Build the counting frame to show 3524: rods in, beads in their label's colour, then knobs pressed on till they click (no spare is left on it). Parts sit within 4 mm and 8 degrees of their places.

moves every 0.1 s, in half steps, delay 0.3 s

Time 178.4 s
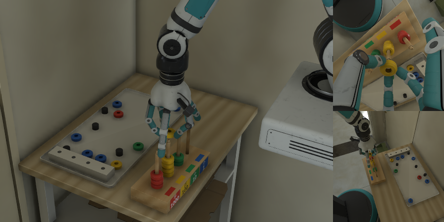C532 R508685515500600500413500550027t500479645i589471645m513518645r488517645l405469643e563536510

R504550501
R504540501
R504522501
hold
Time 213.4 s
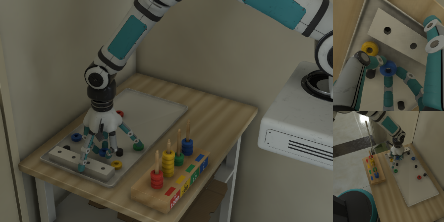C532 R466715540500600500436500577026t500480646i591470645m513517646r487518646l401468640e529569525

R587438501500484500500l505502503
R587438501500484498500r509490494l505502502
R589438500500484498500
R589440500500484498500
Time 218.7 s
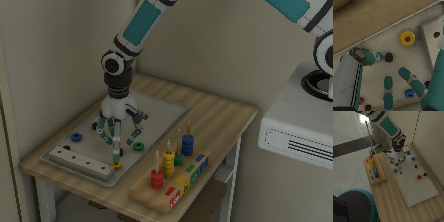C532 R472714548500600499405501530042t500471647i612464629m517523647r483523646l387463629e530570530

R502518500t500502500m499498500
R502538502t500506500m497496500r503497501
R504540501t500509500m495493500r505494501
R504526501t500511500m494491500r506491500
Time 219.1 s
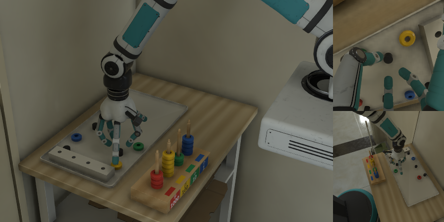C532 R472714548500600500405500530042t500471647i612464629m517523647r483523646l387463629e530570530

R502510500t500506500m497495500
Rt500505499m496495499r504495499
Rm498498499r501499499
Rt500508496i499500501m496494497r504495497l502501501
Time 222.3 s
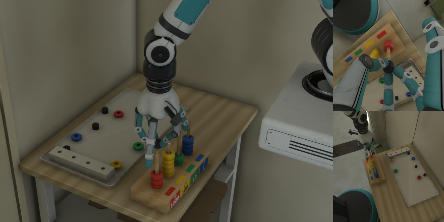C532 R501682503500600500413500549016t500486646i590471645m510513646r490514646l411471645e561537505

R502508500
R502508500m491488492
hold
hold
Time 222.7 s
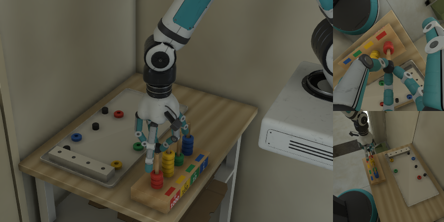C532 R501684503500600500413500549016t500486646i590471645m510513646r490514646l411471645e559538505

hold
R504504501t500523484i502499499m486481485r513482486l498499499
R506510501t500533472m480473474r519474476
R508516501t500535470i501499499m479472472r520473474l499499499
R508524501i499500500
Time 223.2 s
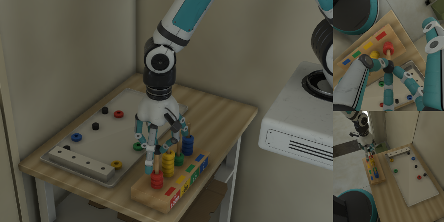C532 R501685503500600500413500549015t500486646i590471645m510513646r490514646l411471645e558539505

R508530501l501500500
R508534501t500534470m480473475
R510534502
hold
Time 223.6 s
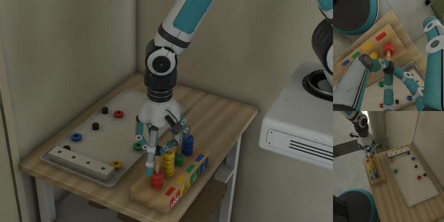C532 R501687503499600500413499549014t500487645i590471644m509513645r491513645l410470644e557539505

hold
R506514503t500532474i499500501m481473477r518474478l501500501
R504496503t500529477m483475480r516476481
R502486502t500527480m484477482r515478483
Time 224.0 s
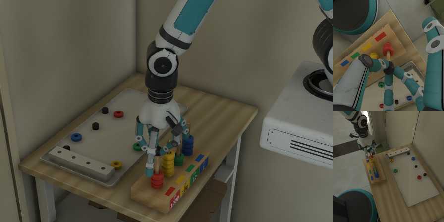C532 R501687503498600500413498549014t500487644i590471645m509513645r491514644l410471644e557539505

R504478503t500526481m485479483r515479484
R504474501t500525482m485479484r514480485
R504478501m486480484r514481485
R504486501t500524483m486481485r513481486
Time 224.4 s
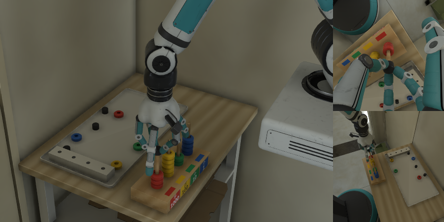C532 R501686503500600500413500549014t500487644i589471645m509513645r491514645l411471645e558539505

hold
R502498500m486481486
hold
R502500500t500522485m487483487r512483488
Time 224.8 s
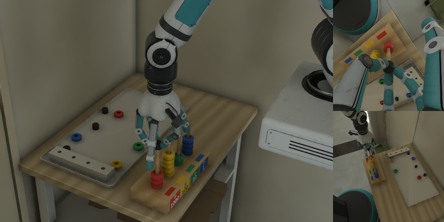C532 R501682503500600500413500549015t500486645i589471646m509513646r491514645l411471645e561537505

R504510501t500520487m489484489r511485489
R504522501t500518489m490486490r510486491
R502522502t500517489m490487491r509487491
R502516502t500517490m491488492r509488492
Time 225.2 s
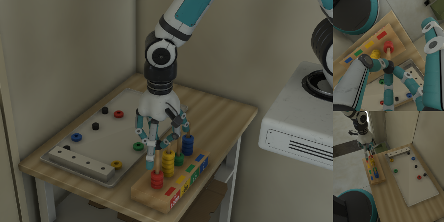C532 R501682503500600500413500549015t500486645i589471646m509513646r490514645l411471645e561537505

Rt500516490
Rr508489492
Rt500515491m492489493r508489493
R502500500
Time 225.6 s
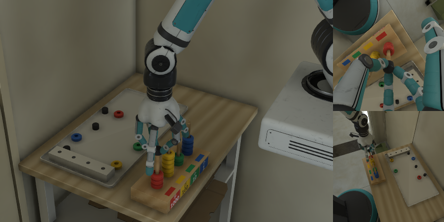C532 R501686503500600500413500549015t500486645i589471646m510513646r490514645l411471645e558539505

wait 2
Rt500508496m496494497r504495497
R502502500t500499500m500499500r500499500
Rm500501500r500501500
Rm500501500r500501500
Rt500500499m500501500r499501500
R504498503t500499500m501501500r499501500
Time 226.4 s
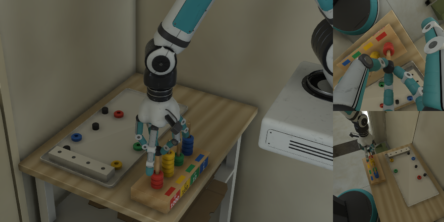C532 R501686503500600500413500549017t500484646i589471646m510513646r490514646l411471645e557539505

R504478503t500495500i502500499m503504500r497504500l498500499
R501456504t500489500i512496493m506508499r494508500l488496493
R491452517t500489501i516495490m505508500l487496492
R480462535i516495489l487496492
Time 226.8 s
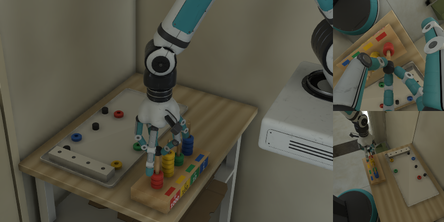C532 R501686503500600500413500549021t500483646i589471646m511515647r489516646l411471645e559538505

R462482561i512496491r498502501l488496492
R451500580i509497493l491497493
R446518587l493498494
R446526587
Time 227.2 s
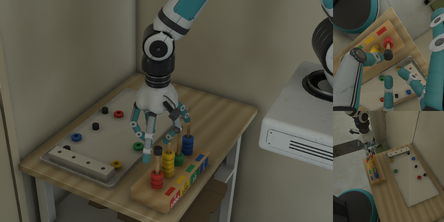C532 R498677508500600500413500549040t500472647i605466635m516523646r484523646l397466637e562537508

R448530585i501500499
R448532585
R449536583
R449538583
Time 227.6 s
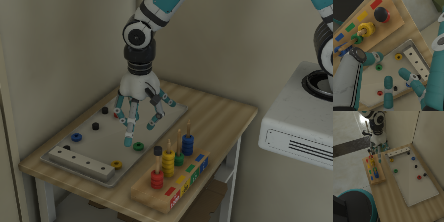C532 R486682527501600499413501549042t500471647i612463630m517524646r483524647l392465633e551544517

R449540583
R451542582
R451544582
R451544580
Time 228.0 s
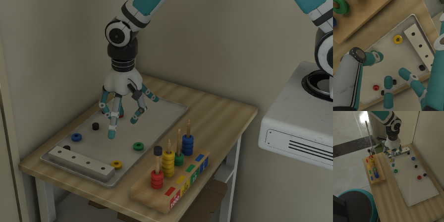C532 R474690545501600500413501549042t500471647i613464629m517524646r483524647l392465633e540555526

R451546580
R451548580
R454548576
R459546569
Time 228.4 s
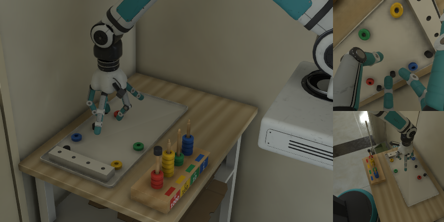C532 R463700562501600500413501549042t500471647i613464629m517524646r483524647l392465633e532571536

R468540552
R480532535
R491516517
hold
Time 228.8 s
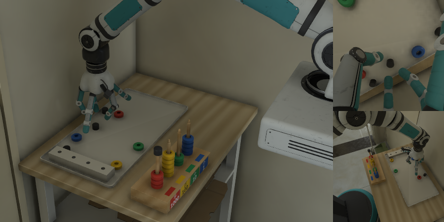C532 R453711578501600500413501549042t500471647i613464629m517524646r483524647l392465633e526589544

hold
hold
R502520500t500502500m500499500r501498500l496499496
R502540500t500506500m498496500r503495500
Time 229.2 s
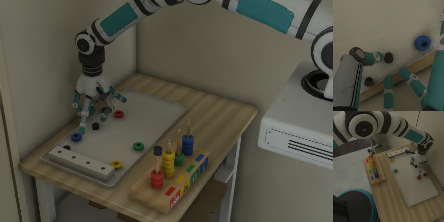C532 R451714581500600500413500549042t500471647i613464629m517524646r483524647l392465633e526592545

R502540500t500509500m496493500r505493500
R502524500t500510500m494491500r507491500
R504510501t500505500m494492500r504495500
Rt500505500m497496500r504495500
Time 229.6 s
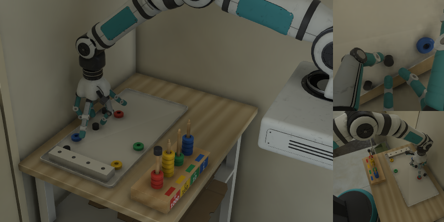C532 R451720581500600500413500549036t500475647i613464629m516522646r484521647l391465633e524597545

R502498500t500502499m499499499r502498499
Rt500508496i498501502m497496497r504494496l497499497
Rt500513493i494502505m493491494r507490493l501500500
R504494499t500516491m491488492r509488492l503501503
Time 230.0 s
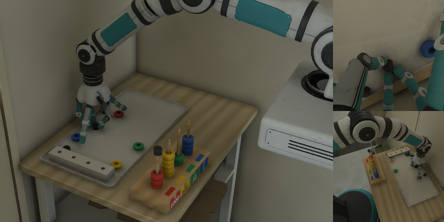C532 R451722581500600500413500549019t500483647i613464629m511514647r490514647l391465633e524599545

R511480492i494502505l505501504
R519462481i494502505l504501503
R534448463i494502505l504501503
R549444445i494502504
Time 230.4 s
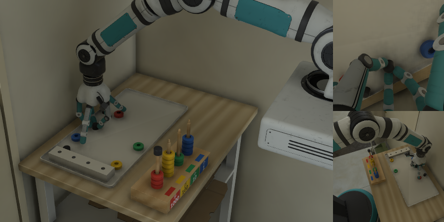C532 R451722581500600500413500549016t500485646i608465633m510513646r491513646l395466636e524598545

R559444434i494502504
R563446433i494502504l502501501
R563446431i493502504
R563446431
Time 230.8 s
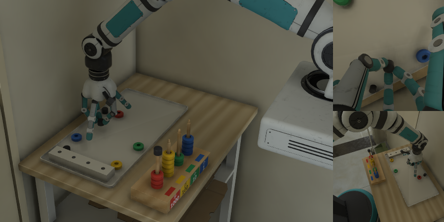C532 R459711572500600500413500549015t500485646i600468639m510513646r491513646l399467639e529577539

R563448431l504501502
R563450431i497501501l505502503
R564452429
R564452429i497501501m493489493l504501502
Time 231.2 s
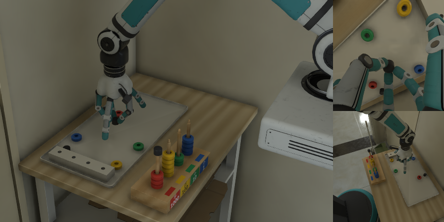C532 R472700556500600501413499549015t500485646i593470643m510513646r491513646l401468640e538559531

R566452429
R566452429l503501501
R566454429m492489493l503501501
R564456429
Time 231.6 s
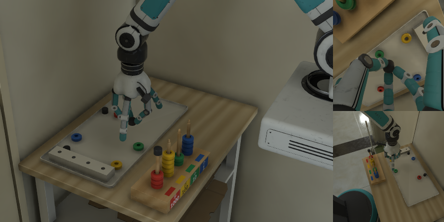C532 R486690541500600501413499549015t500485646i590471645m510513646r491513646l407470643e549546522

R563460431
R558466436
R546482452
R529498470
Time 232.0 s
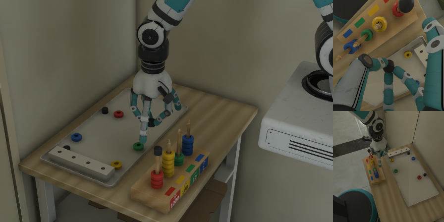C532 R499680525500600501413499549015t500485646i589471645m510513646r491513646l410471645e563536513

R514504486
R505502497
hold
hold
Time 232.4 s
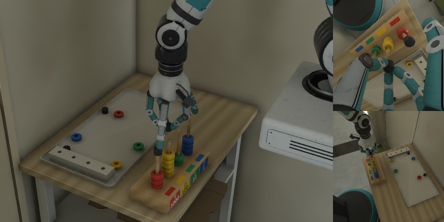C532 R508677516500600500413500549015t500485646i589471645m510513646r491513646l410471645e569533510

R502514500
R504528501
R504526501
R502516500
